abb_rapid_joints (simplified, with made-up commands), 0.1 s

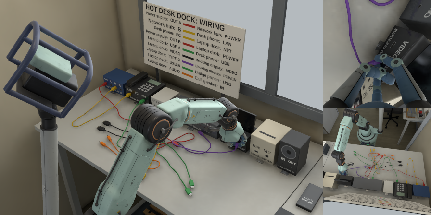R joints 10 20 82 11 43 -14, 635 -79 44, 38 3 -93, 93 -4 38, 18, tips 0 28 102, 5 -1 145, -15 9 149. Torso joints 41. Base. Camera -501 -759 1179, 59 56 -58, 65 -76 -7
MoveAbsJ [9.9,19.7,82.5,11.4,43.0,-14.1], v10, fine, tool0;
g_MoveTo 18.4;
Set_thumb [0.0,28.4,102.3];
Set_index [5.1,-1.2,144.7];
Set_middle [-15.3,9.3,149.4];
Set_torso [41.4];
Set_base [0.0,0.0,0.0];

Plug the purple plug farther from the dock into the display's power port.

MoveAbsJ [9.7,19.8,82.2,11.5,43.0,-14.3], v20, fine, tool0;
g_MoveTo 17.7;
Set_thumb [0.0,28.4,101.7];
Set_index [-8.9,4.4,138.9];
Set_middle [10.2,6.8,137.5];
Set_base [0.0,0.1,0.0];
